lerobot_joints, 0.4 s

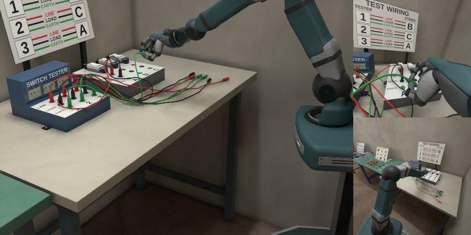R joints 25 24 103 -8 41, 685 -255 148, 60 15 -78, 52 -82 24, 0, tips 17 36 106, 22 57 108, 6 44 64. Torso joints 477. Base. Camera 374 1338 667, 11 -90 -43, -99 -12 -1
{"j1.pos": 25.0, "j2.pos": 23.6, "j3.pos": 102.9, "j4.pos": -7.8, "j5.pos": 40.9, "grip.pos": 0, "thumb_x.pos": 17.2, "thumb_y.pos": 36.2, "thumb_z.pos": 106.1, "index_x.pos": 22.4, "index_y.pos": 57.4, "index_z.pos": 107.7, "middle_x.pos": 6.5, "middle_y.pos": 44.4, "middle_z.pos": 64.3, "t1.pos": 476.6, "forward.pos": 0.0, "left.pos": 0.0, "turn_left.pos": 0.0}

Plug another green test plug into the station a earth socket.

{"j1.pos": 23.9, "j2.pos": 30.4, "j3.pos": 98.5, "j4.pos": -18.0, "j5.pos": 57.0, "grip.pos": 0, "thumb_x.pos": 21.2, "thumb_y.pos": 53.1, "thumb_z.pos": 95.2, "index_x.pos": 22.3, "index_y.pos": 42.2, "index_z.pos": 97.6, "middle_x.pos": 6.4, "middle_y.pos": 44.5, "middle_z.pos": 64.7, "t1.pos": 476.6, "forward.pos": 0.0, "left.pos": 0.0, "turn_left.pos": 0.0}
